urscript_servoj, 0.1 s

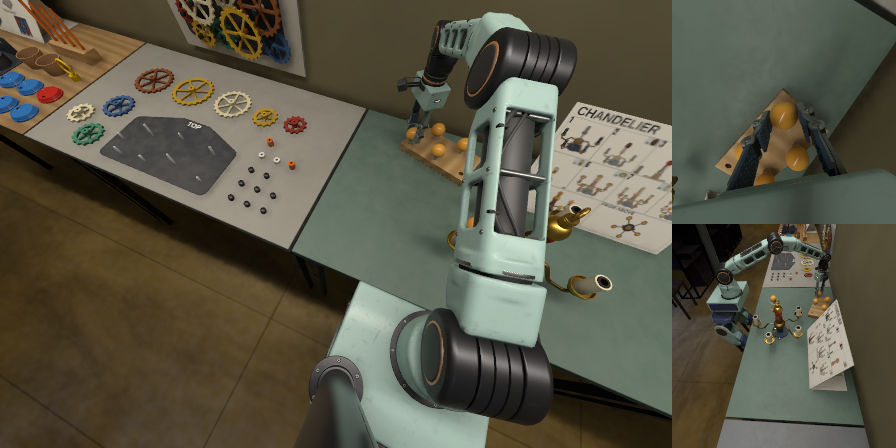R joints -13 63 7 54 -6 65 -110, 664 188 75, -1 0 -100, 77 64 -1, 42. Torso joints 368. Base. Camera -23 161 683, 40 18 -90, 42 -91 0
servoj([-0.2314, 1.0917, 0.1208, 0.9398, -0.1122, 1.1261, -1.9253])
rq_move(177)
set_torso([0.368])
set_base([0.000, 0.000, 0.0000])

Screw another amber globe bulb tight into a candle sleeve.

servoj([-0.2201, 1.0383, 0.1371, 0.9466, -0.1219, 1.1746, -1.9760])
rq_move(187)
